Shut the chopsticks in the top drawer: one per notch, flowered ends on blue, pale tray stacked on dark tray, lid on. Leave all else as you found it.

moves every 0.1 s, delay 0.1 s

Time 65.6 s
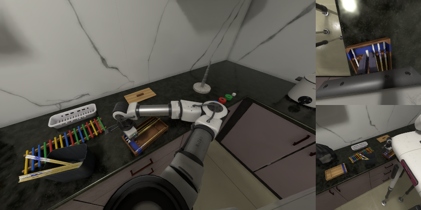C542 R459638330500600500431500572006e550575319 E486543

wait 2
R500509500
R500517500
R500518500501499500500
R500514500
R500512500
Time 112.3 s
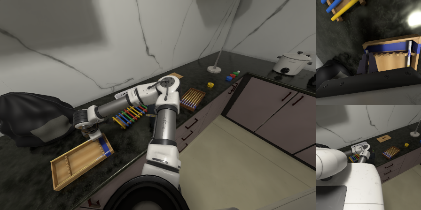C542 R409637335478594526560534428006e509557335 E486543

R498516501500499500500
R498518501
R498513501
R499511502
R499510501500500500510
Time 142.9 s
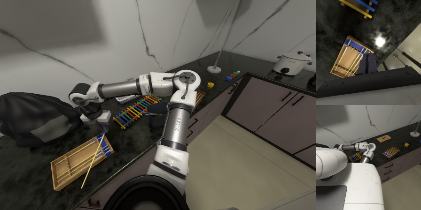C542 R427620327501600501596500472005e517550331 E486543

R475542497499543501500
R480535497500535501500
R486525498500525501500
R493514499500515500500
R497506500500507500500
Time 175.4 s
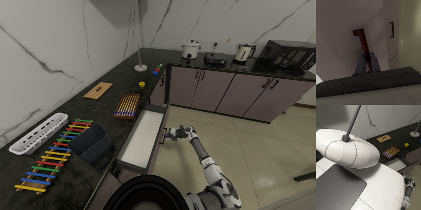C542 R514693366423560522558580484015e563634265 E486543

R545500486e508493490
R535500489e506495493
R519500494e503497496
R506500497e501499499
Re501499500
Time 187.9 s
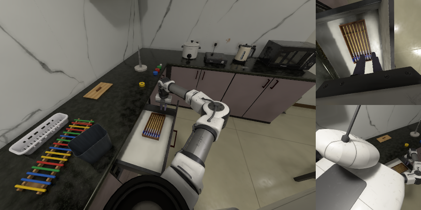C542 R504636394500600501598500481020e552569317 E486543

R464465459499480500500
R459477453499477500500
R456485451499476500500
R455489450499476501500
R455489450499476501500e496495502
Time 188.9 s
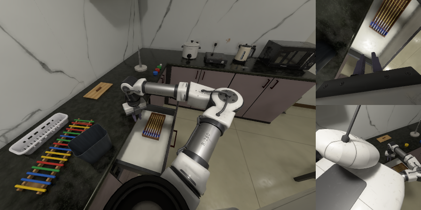C542 R461619344501600500580499560020e548557318 E486543

R455493450500476501500
R455494450500476501500
R455494450499476500500
R455495450499475500500
R455496450499475500500
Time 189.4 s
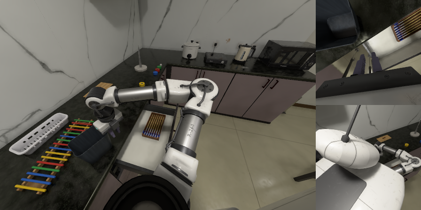C542 R437616317500600501546499589020e527554329 E486543

R456497449499476500500
R456497449500476500500
R455498450500476501500
R455498450499476501500e432503505
R455498450499476501500
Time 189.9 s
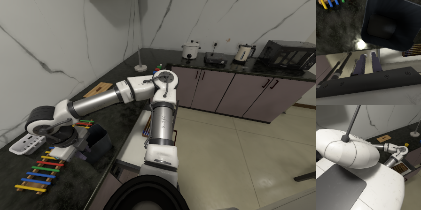C542 R416614293500600501508499600020e493552335 E486543

R455499450500476500500
R455500450500476500500
R456501449500476501500
R456501450500475501500
R455501450500475500500
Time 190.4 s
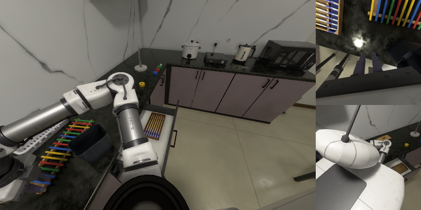C542 R393614266500600500464500593020e456552327 E486543

R455501450499476500500
R455502449499476501500
R455503450500476501500
R455503450500476501500
R455503450500476501500
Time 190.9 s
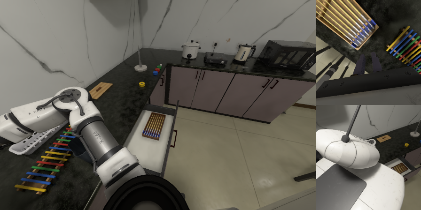C542 R367615237501600500424500565020e427556306 E486543

R455503451500475501500
R455503451500476501500
R457504454500478501500
R466503464500482501500
R476502476500487501500
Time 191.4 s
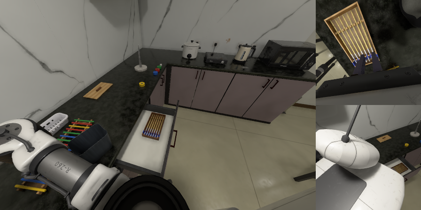C542 R347617212501600500405500530020e410561278 E486543

R487501488500493501500
R494501495
R497500499
R499500500499500500500
hold
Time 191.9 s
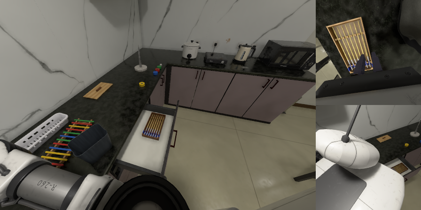C542 R343617208500600500403500524020e408562272 E486543

hold
R502516503
R504532505
R505545508
R505547508
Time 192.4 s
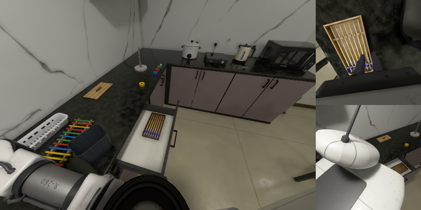C542 R344626210500600500403500524020e408568276 E486543

R504542506
R503532504
R501524502
R501519500
R500512500
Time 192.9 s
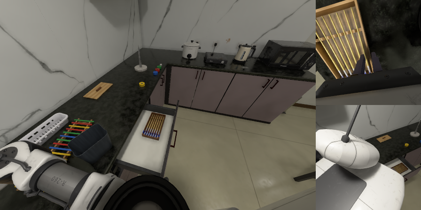C542 R345645212500600500403500524020e408576278 E486543

R500504500
hold
R500500500500500500480
hold
hold
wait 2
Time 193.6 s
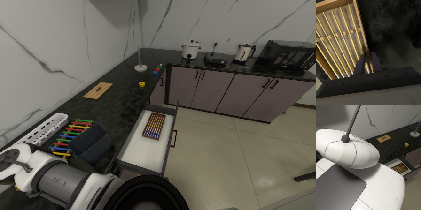C542 R345646212500600500403500524013e408576278 E486543

hold
hold
hold
R500485499
R500469499
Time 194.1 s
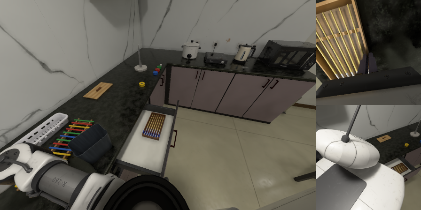C542 R345645212500600500403500524005e408575278 E486543

R500452500
R501444501
R500437500500501499500
R501436501
R505437505500503499500
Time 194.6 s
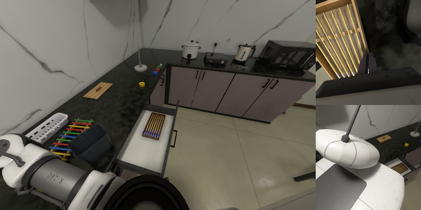C542 R345616212500600500403500524005e410561277 E486543

R512442513500507500500
R524458527500514500500
R535476539500519499500
R541490546499522499500
R543496548499523499500e536494553
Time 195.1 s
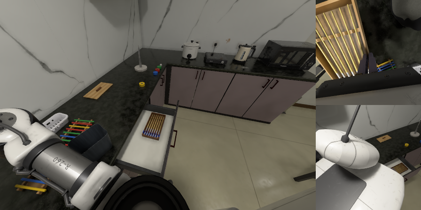C542 R357597225499600500411499545005e421549294 E486543

R544500548500524498500
R544501548500524498500
R544500548499524499500
R544499548499524499500
R544500548499524498500
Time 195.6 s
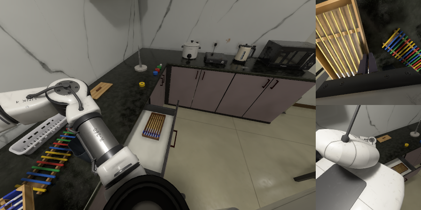C542 R381597253499600500441499581005e445546318 E486543

R543500548499524498500
R543500548499524499500
R544500548499524499500
R544500547499524499500
R543500547499524499500e565504514
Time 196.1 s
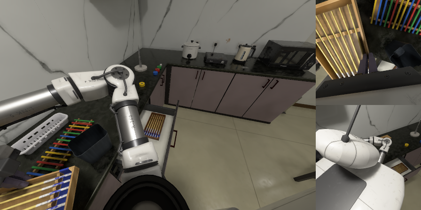C542 R401597275500600500476500597005e478544331 E486543

R543499547499525500500e565506508
R543499548499525500500
R543499548500524499500
R543500547500523499500
R542499547499523500500
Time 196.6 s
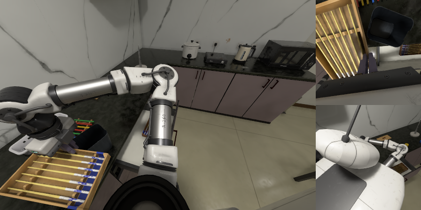C542 R426597303500600501525499597005e512546331 E486543

R542499547499524500500
R543499547499524500500
R540499544500522500500
R525499528500514500500
R509499510
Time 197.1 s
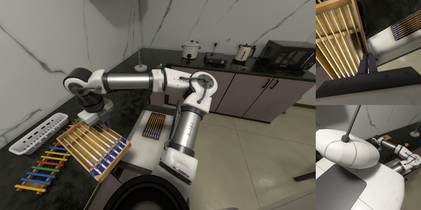C542 R445597324500600501558499581005e536549323 E486543

hold
hold
R499499499499500501500
hold
R509499510499505501500e508506497
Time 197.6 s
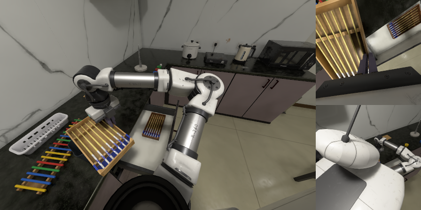C542 R446597325500600501560499580005e536549323 E486543

R525498529499514501500e522507489
R539498543499522501500e530507483
R544499548499524500500
R543499547499524500500
R542499547500523500500
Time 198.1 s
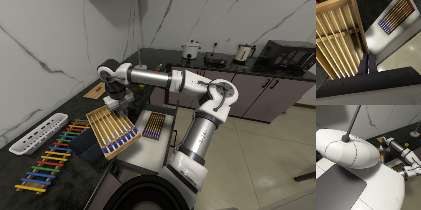C542 R464597345500600499584500555005e549552316 E486543

R543499548500523500500
R543499548500524501500
R543499548500524501500
R542498547500524500500
R542498547500523500500
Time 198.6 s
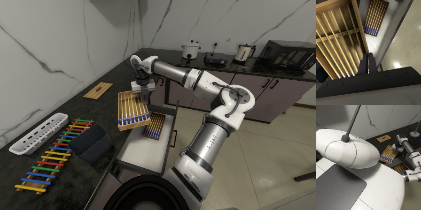C542 R486597371500600499599500514005e554552311 E486543

R542500548501523500500
R540508546501522500500
R536521541501521500500
R528537532501516500500
R516551519500509501500
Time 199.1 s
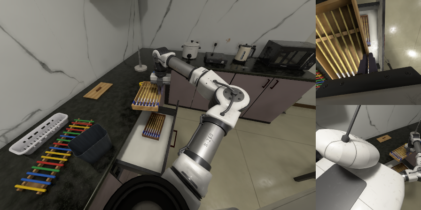C542 R504604391501600499598499478005e552557315 E486543

R506560508500503501500
R500563502e505535503
R498560500
R498556499
R498553499
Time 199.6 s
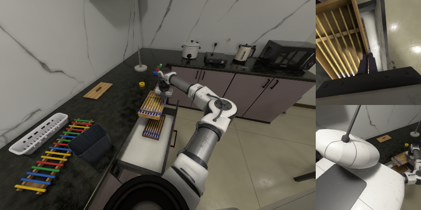C542 R507638395501600499596499473005e553573316 E486543

R499553499
R499552500
R499552500
R499552500
R500553500
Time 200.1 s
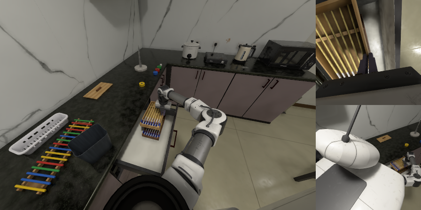C542 R507664394501600499596499473005e551587318 E486543

R500547500
R500537499
R500523500
R500511500
R500503500
